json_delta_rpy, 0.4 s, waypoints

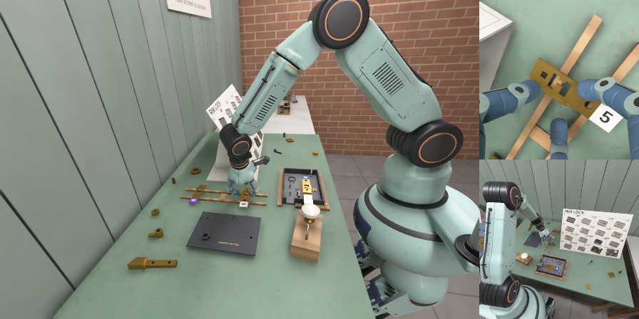R 456 -16 45, 0 -35 -94, -1 94 -35, 40, tips 0 -28 146, 24 14 147, -25 14 147. Base. Camera 317 599 524, 21 -85 -49, -98 -21 -6

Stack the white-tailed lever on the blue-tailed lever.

{"arm": {"position": {"x": -3.5, "y": -2.8, "z": -22.0}, "grip": 0.20, "thumb": {"thumb_x": 0.0, "thumb_y": 9.0, "thumb_z": 0.0}, "index": {"index_x": -4.0, "index_y": -2.0, "index_z": 0.0}, "middle": {"middle_x": 5.0, "middle_y": -2.0, "middle_z": 0.0}}, "base": {"forward": -0.2, "left": 0.1, "turn_left": 0.0}}
